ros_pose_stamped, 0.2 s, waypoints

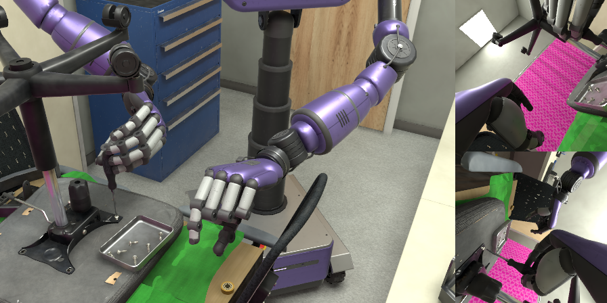R 534 -655 917, 63 -74 -22, 77 64 5, 26, tips 27 55 218, 36 107 219, 7 107 218, -21 102 213, -48 106 191. L 811 -475 846, 55 -51 -66, -27 64 -72, 45, tips 27 -33 218, 27 -132 220, 11 -76 130, -17 -70 116, -37 -68 104. Camera 1647 -705 1605, -81 26 -52, 29 96 2
right_pose: {position: {x: 0.5336, y: -0.6554, z: 0.9174}, orientation: {x: 0.346, y: 0.700, z: -0.248, w: 0.573}}
right_gripper: {position: 0.0256}
right_thumb: {thumb_x: 0.0273, thumb_y: 0.0550, thumb_z: 0.2179}
right_index: {index_x: 0.0363, index_y: 0.1068, index_z: 0.2190}
right_middle: {middle_x: 0.0068, middle_y: 0.1070, middle_z: 0.2185}
right_ring: {ring_x: -0.0214, ring_y: 0.1022, ring_z: 0.2128}
right_little: {little_x: -0.0478, little_y: 0.1056, little_z: 0.1914}
left_pose: {position: {x: 0.8113, y: -0.4747, z: 0.8461}, orientation: {x: -0.240, y: 0.878, z: -0.350, w: 0.219}}
left_gripper: {position: 0.0447}
left_thumb: {thumb_x: 0.0266, thumb_y: -0.0328, thumb_z: 0.2179}
left_index: {index_x: 0.0267, index_y: -0.1315, index_z: 0.2197}
left_middle: {middle_x: 0.0106, middle_y: -0.0759, middle_z: 0.1297}
left_ring: {ring_x: -0.0174, ring_y: -0.0705, ring_z: 0.1157}
left_little: {little_x: -0.0370, little_y: -0.0678, little_z: 0.1043}

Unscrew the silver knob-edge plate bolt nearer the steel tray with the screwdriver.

right_pose: {position: {x: 0.5356, y: -0.6525, z: 0.9192}, orientation: {x: 0.409, y: 0.662, z: -0.296, w: 0.554}}
right_gripper: {position: 0.0108}
right_thumb: {thumb_x: 0.0301, thumb_y: 0.0838, thumb_z: 0.2092}
right_index: {index_x: 0.0356, index_y: 0.0889, index_z: 0.2132}
right_middle: {middle_x: 0.0075, middle_y: 0.0982, middle_z: 0.2145}
right_ring: {ring_x: -0.0214, ring_y: 0.1023, ring_z: 0.2128}
left_pose: {position: {x: 0.8115, y: -0.4745, z: 0.8459}, orientation: {x: -0.240, y: 0.878, z: -0.350, w: 0.219}}
left_thumb: {thumb_x: 0.0266, thumb_y: -0.0327, thumb_z: 0.2178}
left_index: {index_x: 0.0265, index_y: -0.1311, index_z: 0.2196}
left_middle: {middle_x: 0.0106, middle_y: -0.0759, middle_z: 0.1293}
left_ring: {ring_x: -0.0176, ring_y: -0.0712, ring_z: 0.1153}
left_little: {little_x: -0.0367, little_y: -0.0683, little_z: 0.1039}
